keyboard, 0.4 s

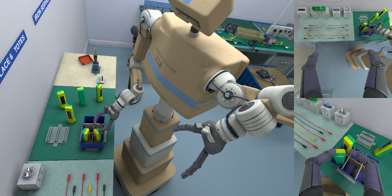R -122 891 541, -62 62 -48, -61 0 79, 35, tips 0 -27 145, 0 25 145. L 196 510 252, -50 87 2, -9 -7 99, 126, tips 0 75 146, 0 -74 147. Base. Camera 1076, 13 74 66, 99 -17 0

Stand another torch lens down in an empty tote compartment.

R> a63 r1 w49 e14 j1 z6 thumb 0 -4 2 index 0 8 2
